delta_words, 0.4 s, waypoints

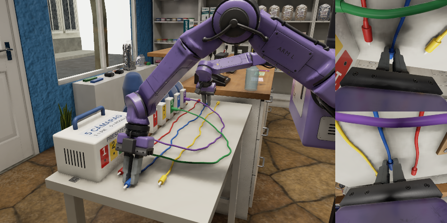R 212 412 1372, 13 94 32, -92 0 39, 14. L -103 412 642, -13 94 -32, 92 0 -39, 14. Base. Camera 428, 0 32 95, 100 0 0

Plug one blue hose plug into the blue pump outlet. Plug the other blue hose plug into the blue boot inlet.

R up 10 ccw 1 close 14 L up 8 cw 1 close 14 B500500500
